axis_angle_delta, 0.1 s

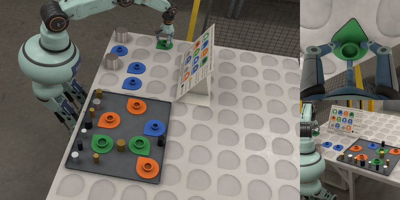R 524 406 21, 0 0 -100, -36 93 0, 62, tips 0 -39 147, 34 20 147, -34 19 147. Base. Camera 596 -1283 1292, -5 67 -74, 98 16 7

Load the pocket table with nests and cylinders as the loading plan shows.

position: -0.1 0.0 0.5; gripper: 6.3; thumb: 0.0 0.0 0.0; index: 0.0 0.0 0.0; middle: -0.1 0.0 0.0
base: 0.0 0.0 0.0
